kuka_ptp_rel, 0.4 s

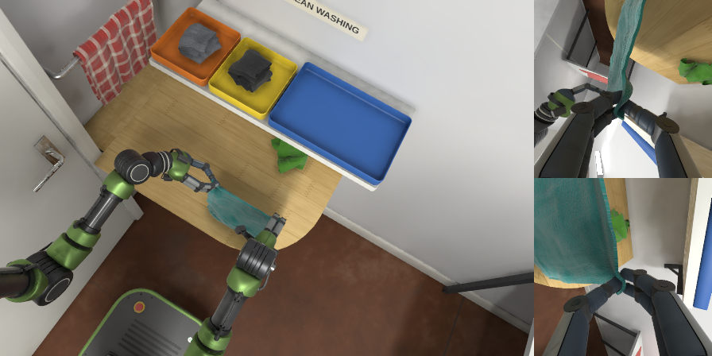R joints -2 -1 120 1 -101 4, 586 -209 235, 85 -1 -52, 52 -5 85, 0, tips 0 -8 145, 12 5 148, -12 5 147. L joints -5 4 104 29 -54 -129, 588 9 235, 19 -88 -44, 92 32 -23, 0, tips 0 4 144, 12 -4 147, -12 -4 146. Torso joints 708. Base. Camera 273 -217 1284, 37 9 -93, 49 -86 11

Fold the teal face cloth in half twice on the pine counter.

R: PTP_REL {A1 0.08, A2 5.08, A3 -8.79, A4 -0.12, A5 1.25, A6 -0.12}
L: PTP_REL {A1 0.11, A2 4.63, A3 -8.59, A4 0.64, A5 2.99, A6 -3.12}
